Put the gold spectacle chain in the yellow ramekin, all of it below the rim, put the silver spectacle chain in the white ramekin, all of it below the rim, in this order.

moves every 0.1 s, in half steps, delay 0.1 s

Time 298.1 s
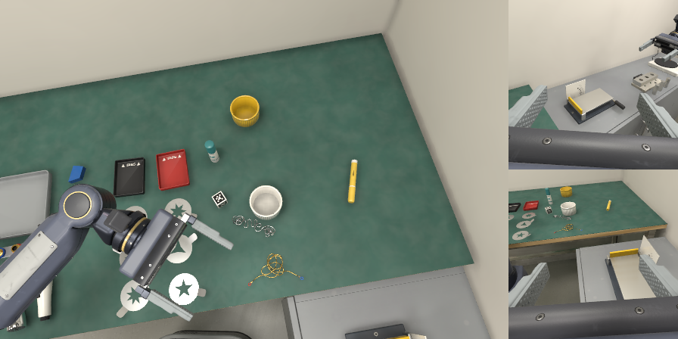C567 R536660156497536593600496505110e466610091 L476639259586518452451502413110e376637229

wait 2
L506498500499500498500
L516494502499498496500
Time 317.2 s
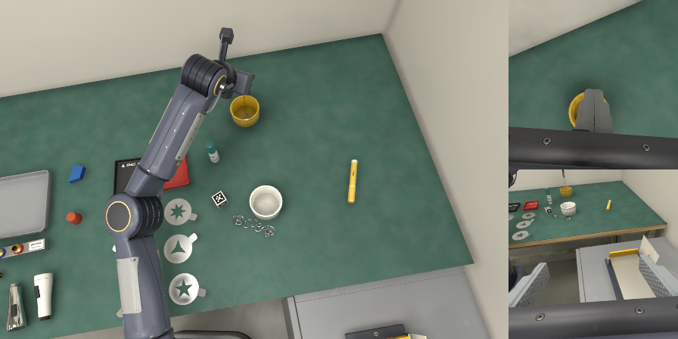C567 R536660157497536593600496504110e466610091 L483680386524579556592500460000e429664293

L497578497493500503500
L497576497494500502500
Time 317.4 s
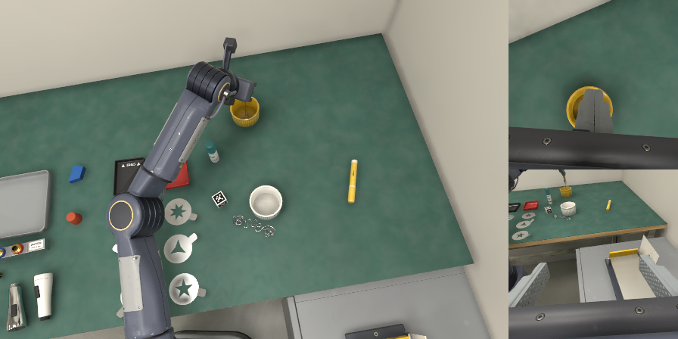C567 R536660157497536593600496504110e466610091 L483689386523581553592500460000e429668294

L497576499e482534503
L497572499
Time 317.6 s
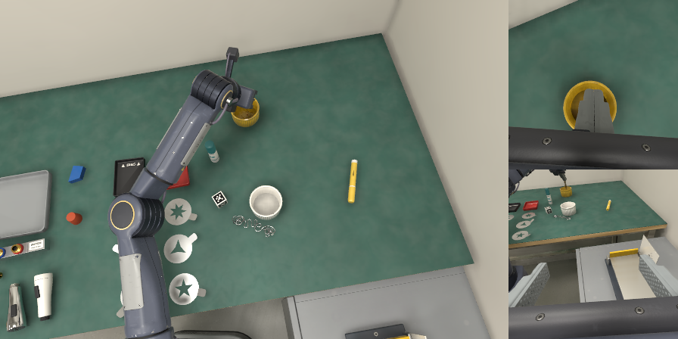C567 R536660157497536593600496504110e466610091 L483697386522583552592500460000e427673295

L497566497
L499556496
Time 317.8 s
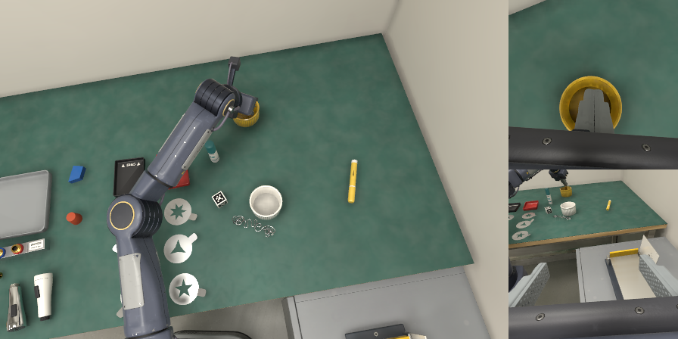C567 R536660157497536593600496504110e466610091 L483705386522583552592500460000e425676295

L499540498
L499526498500500500520
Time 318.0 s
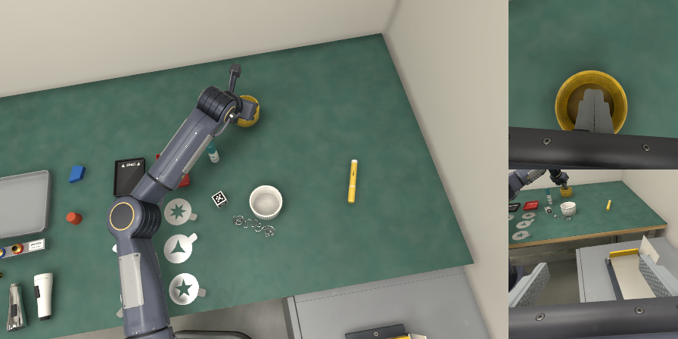C567 R536660157497536593600496504110e466610091 L483711386522583552592500460000e423679295

hold
hold
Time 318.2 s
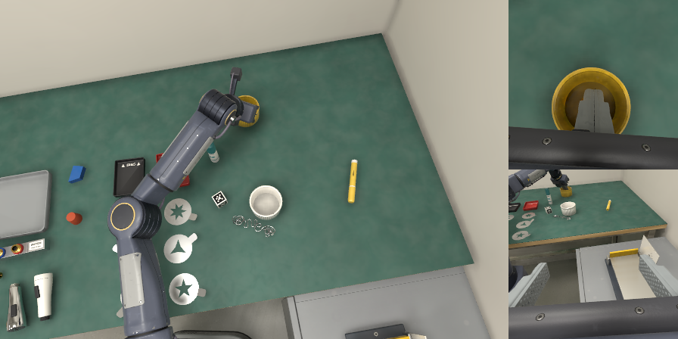C567 R536660157497536593600496504110e466610091 L483713386522583552592500460000e423681295

hold
L497498499
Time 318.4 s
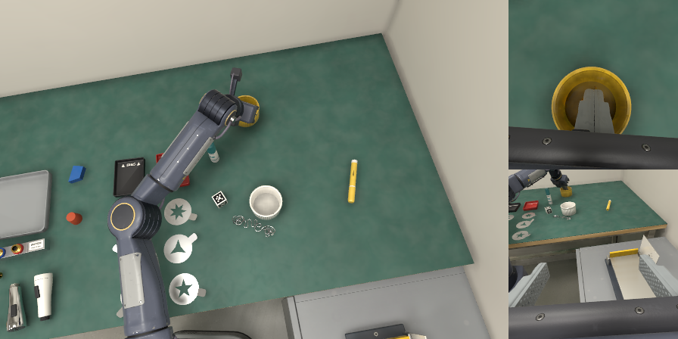C567 R536660157497536593600496504110e466610091 L483713386522583552592500460004e423681295

hold
hold
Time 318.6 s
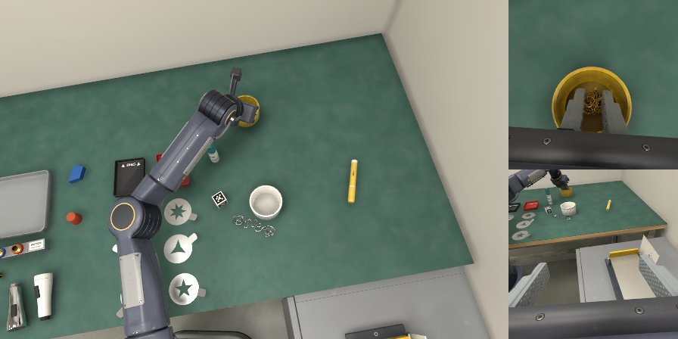C567 R536660157497536593600496504110e466610091 L483713386522583552592500460020e423681295

hold
hold
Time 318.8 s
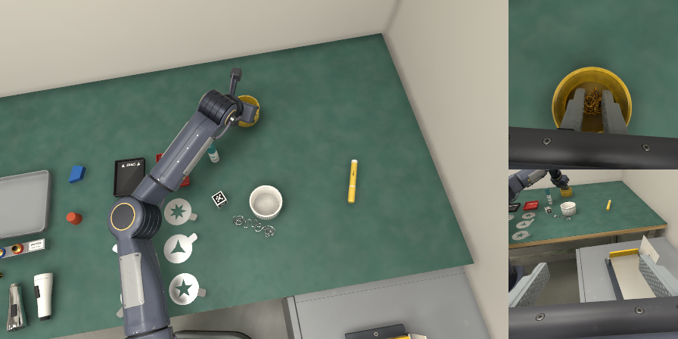C567 R536660157497536593600496504110e466610091 L483713386522583552592500460020e423681295

hold
hold
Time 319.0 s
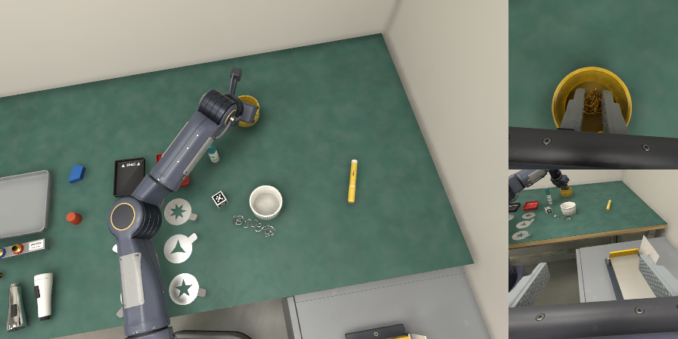C567 R536660157497536593600496504110e466610091 L483713386522583552592500460020e423681295

hold
hold
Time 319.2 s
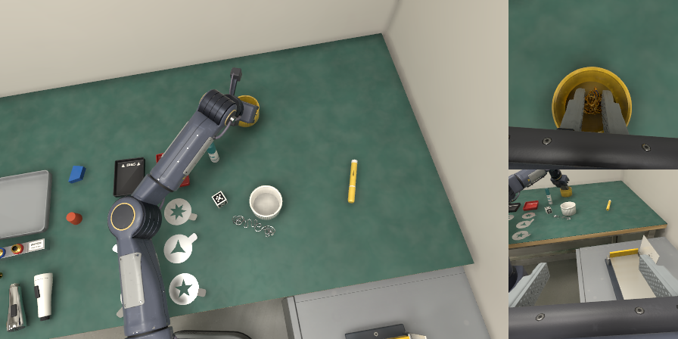C567 R536660157497536593600496504110e466610091 L483713386522583552592500460020e423681295

hold
L499496498
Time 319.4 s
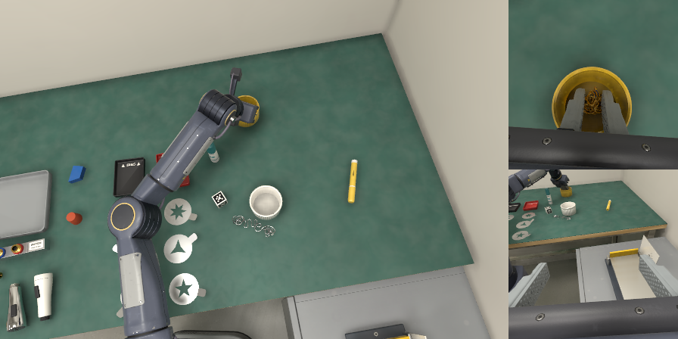C567 R536660157497536593600496504110e466610091 L483713386522583552592500460020e423681295

L499484498
L499472496
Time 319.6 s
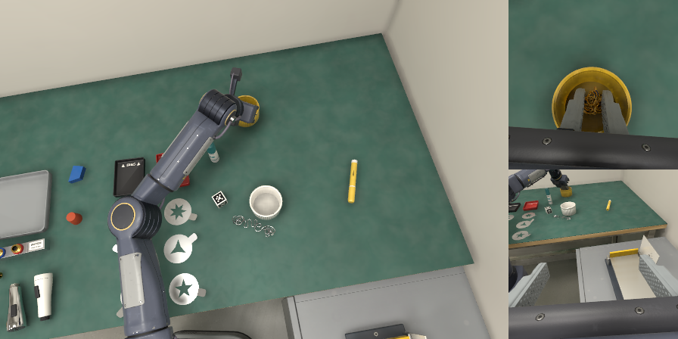C567 R536660157497536593600496504110e466610091 L483713386522583552592500460020e423681295

L497456493
L498448488500500500507
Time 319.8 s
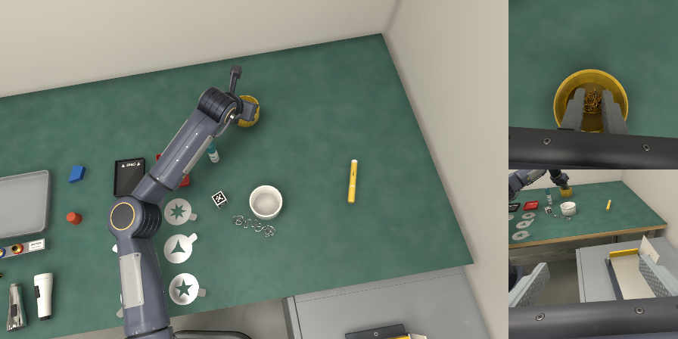C567 R536660157497536593600496504110e466610091 L483710386522583552592500460020e423680295

L500442472
L502444454500500500516
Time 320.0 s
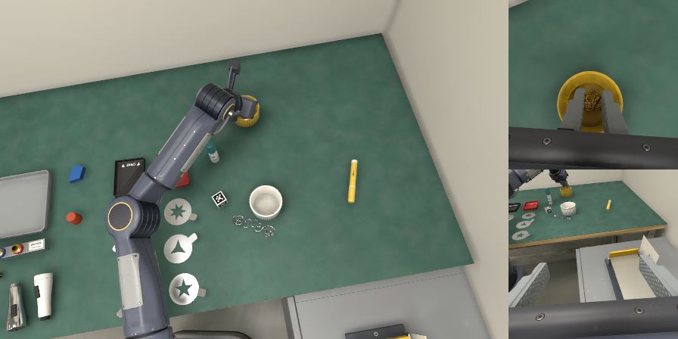C567 R536660157497536593600496504110e466610091 L483704385522583552592500460020e423677295

L501454435
L501466420500502500514
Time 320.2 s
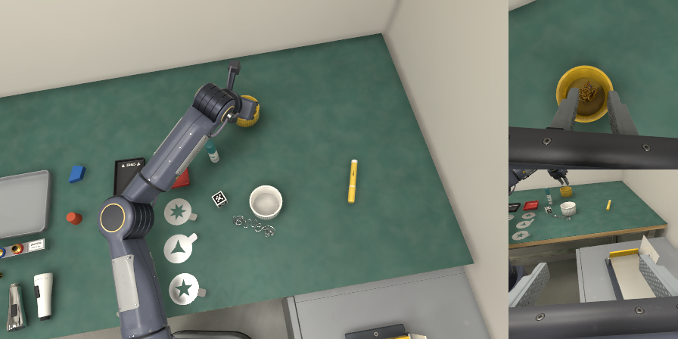C567 R536660157497536593600496504110e466610091 L483699379522583552592500460036e421674294

L501482403498502501500
L504492389497502499512
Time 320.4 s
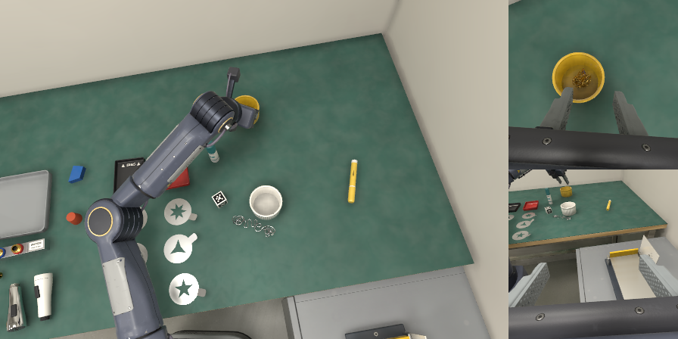C567 R536660157497536593600496505110e466610091 L484696370522583552592500460048e416672292

L505498386
L505500385498500501513
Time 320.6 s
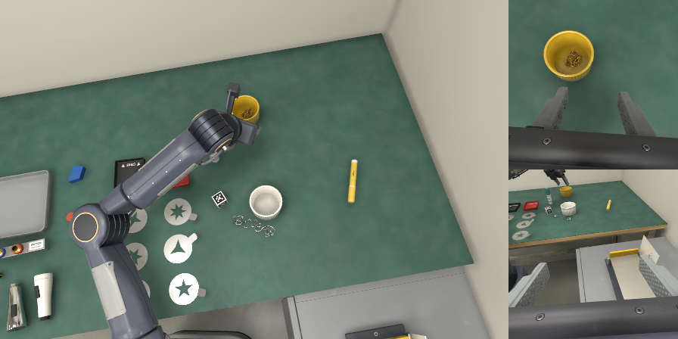C567 R536660157497536593600496505110e466610091 L484695359523583551591500459060e409671289

L505502385
L505504385498502501512
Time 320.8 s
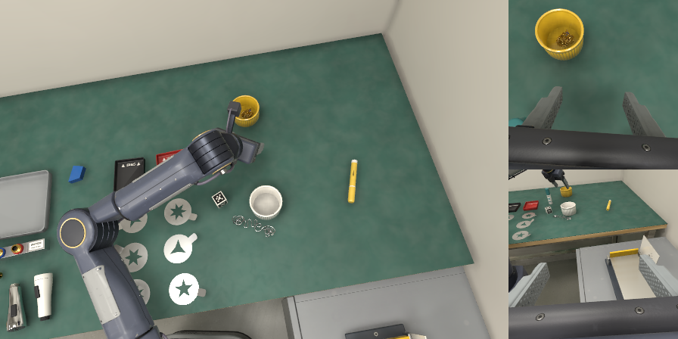C567 R536660157497536593600496505110e466610091 L485696347522583551591501460074e404669287

L504506387e472494483
L505506385496502500512e477494485
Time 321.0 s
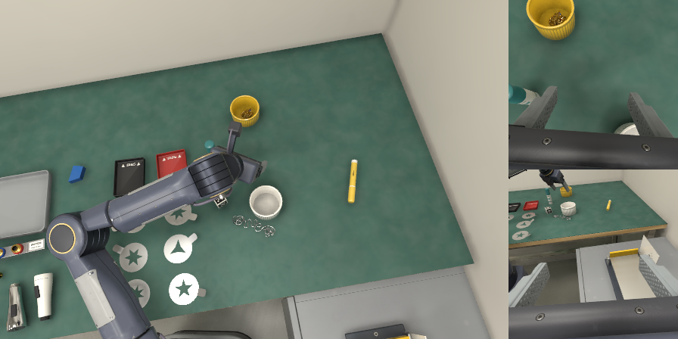C567 R536660157497536593600496505110e466610091 L485696335523583551591501459086e400668284

L504510383e484492487
L504512387498500501508e489488489
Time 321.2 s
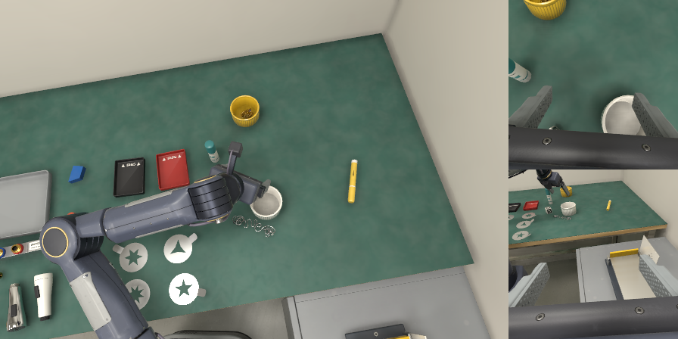C567 R536660157497536593600496505110e466610091 L486697324523583550591500459098e398667283

L504510400e498488494
L505508419498502501504e502490499
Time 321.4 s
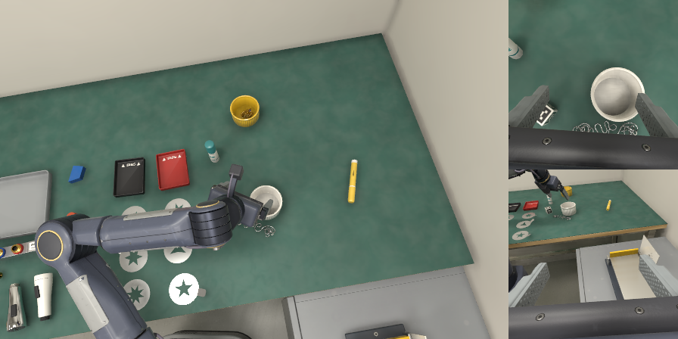C567 R536660157497536593600496505110e466610091 L486698312523583550591500459106e396666281

L504508438e504492500
L502506454e504494500
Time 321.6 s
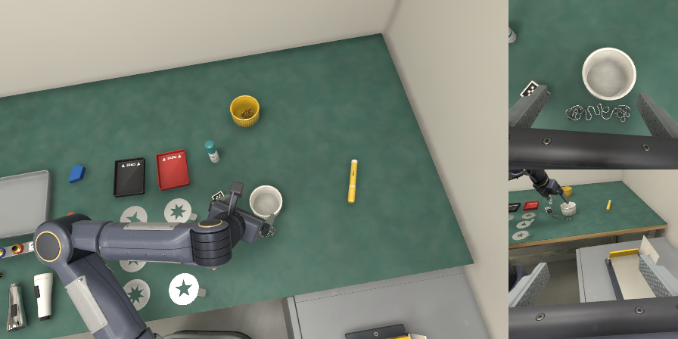C567 R536660157497536593600496505110e466610091 L487699304523584550591500458110e397664281

L499502475
hold
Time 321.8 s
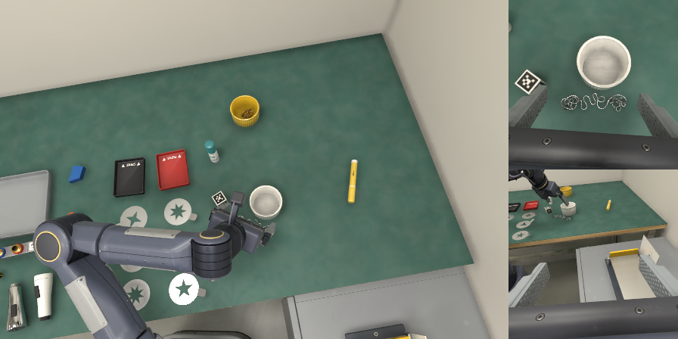C567 R536660157497536593600496504110e466610091 L487700300523584550591500458110e397664281

L499500498
hold
L499500498
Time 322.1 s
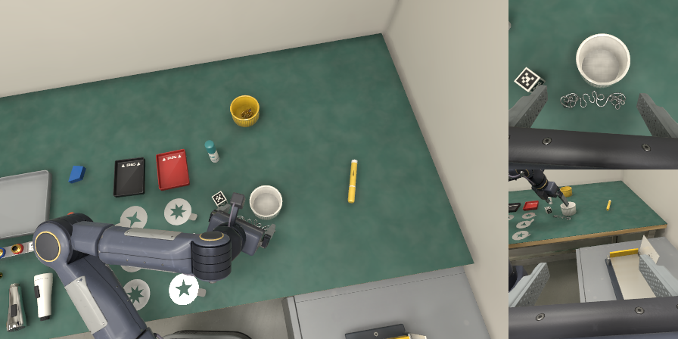C567 R536660157497536593600496504110e466610091 L487700300523584550591500458110e397664281

L497510499
L497524499
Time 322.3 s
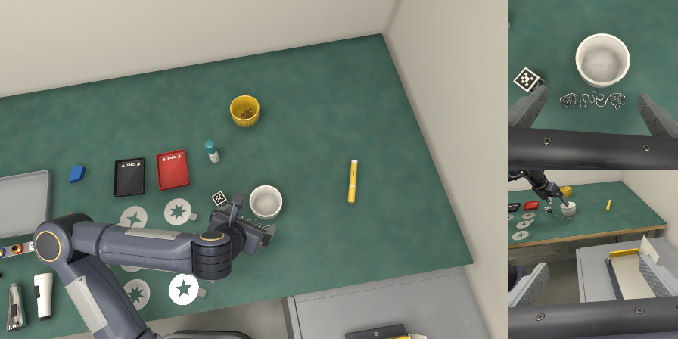C567 R536660157497536593600496504110e466610091 L487700300523584549591500458110e397664281

L497538499
L498548501e496526506
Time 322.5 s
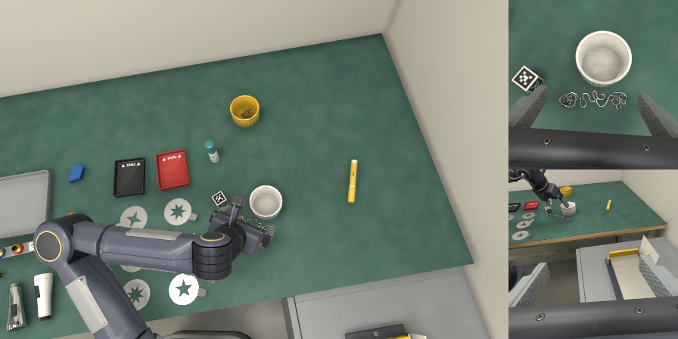C567 R536660157497536593600496504110e466610091 L487704300523584549591500458110e396665281

L498550501
L497548499
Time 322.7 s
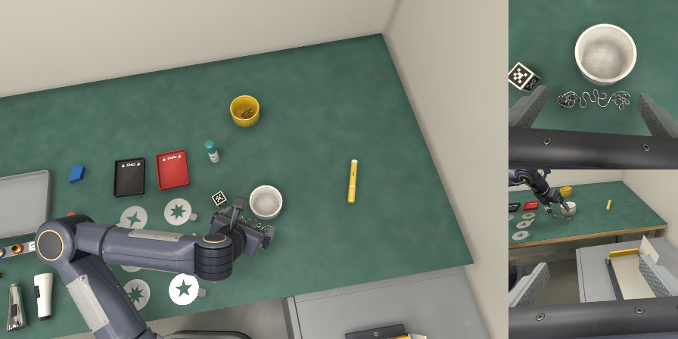C567 R536660157497536593600496504110e466610091 L487709300523584549591500458110e396668282

L497542499500502500500
L499534498
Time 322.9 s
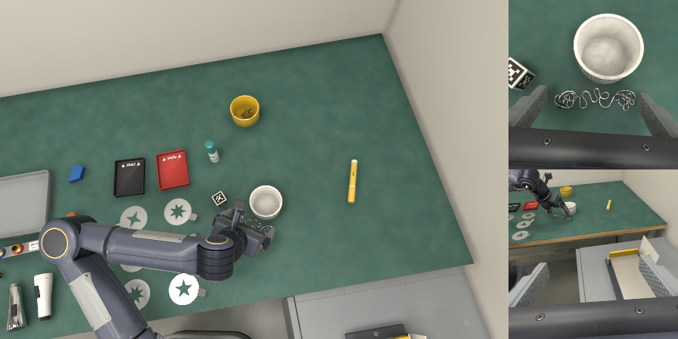C567 R536660157497536593600496504110e466610091 L486713301523584549591500458110e396669282

L497524499e499518503
L499514498
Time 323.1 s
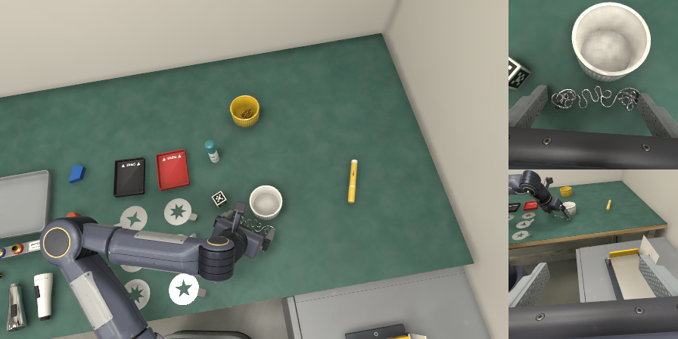C567 R536660157497536593600496504110e466610091 L486717301523584549590500457110e396671282

hold
hold
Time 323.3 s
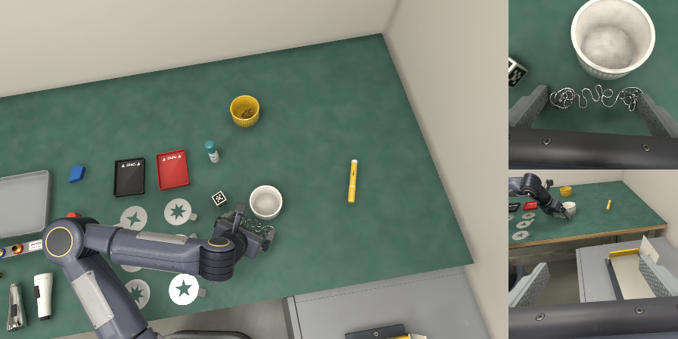C567 R536660157497536593600496504110e466610091 L486719301523584549590500457110e395673282

hold
L499502498500500500460
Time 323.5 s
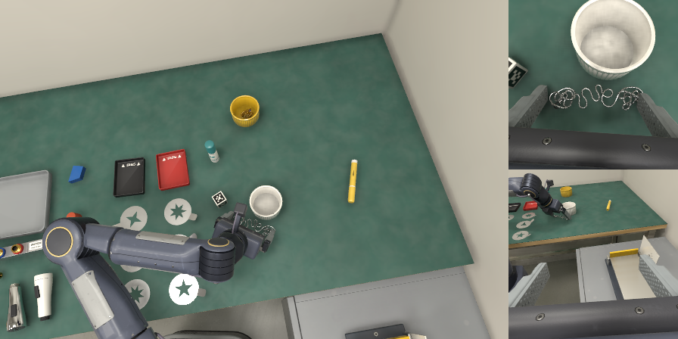C567 R536660157497536593600496504110e466610091 L486719301523584549590500457110e395673282

L499502498500500500460
L499502498500500500460
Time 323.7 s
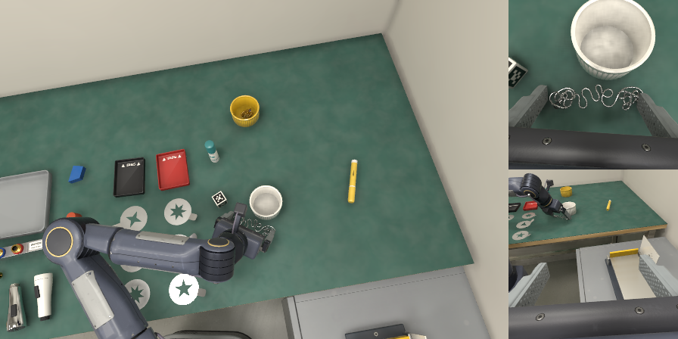C567 R536660157497536593600496504110e466610091 L486719301523584549590500457110e395673282

hold
L497502499500500500460
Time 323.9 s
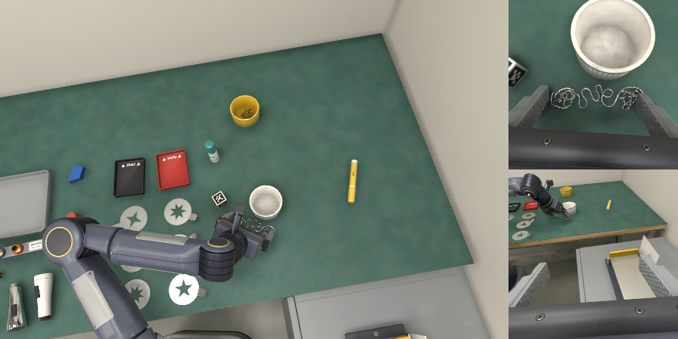C567 R536660156497536593600496504110e466610091 L487719300524584549590500457099e395673282

L500502500500500500490
L498502501498500501490
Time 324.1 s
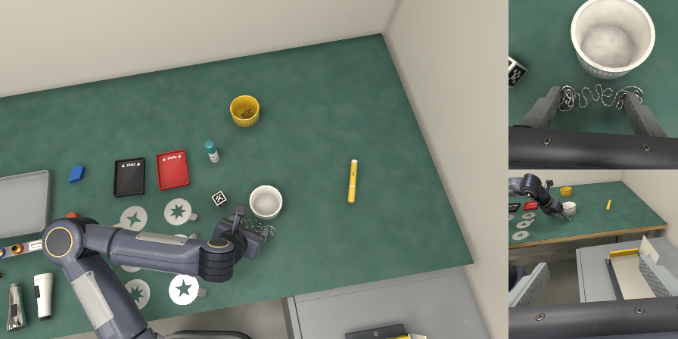C567 R536660156497536593600496504110e466610091 L486719300524584550590500457070e395673282

L498502501498500501490
L500502500500500500490
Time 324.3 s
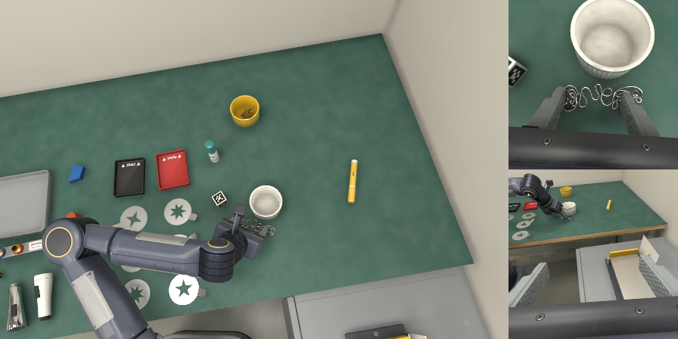C567 R536660156497536593600496504110e466610091 L486719300523584549590500457060e395673282

L497502503500500500460
L498502501500500500460
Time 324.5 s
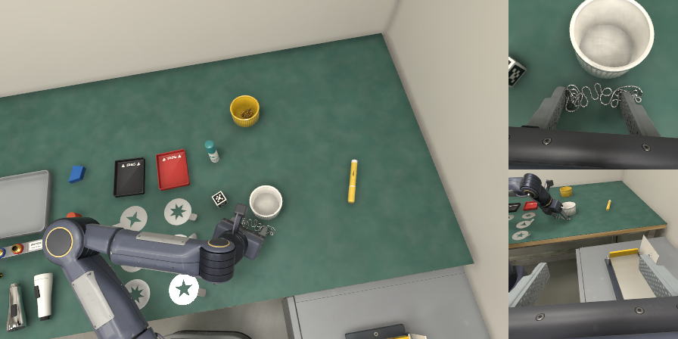C567 R536660156497536593600496504110e466610091 L486719300523584549590500457060e395673282

L502502499500500500490
L502502499500500500490
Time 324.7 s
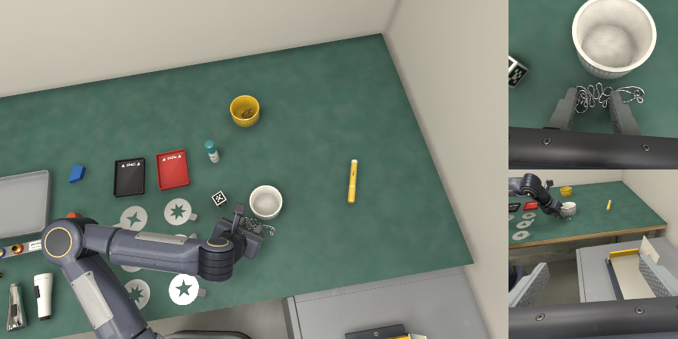C567 R536660157497536593600496505110e466610091 L486719300523584549590500457031e395672282

L500502500500500500490
L502502499500500500472
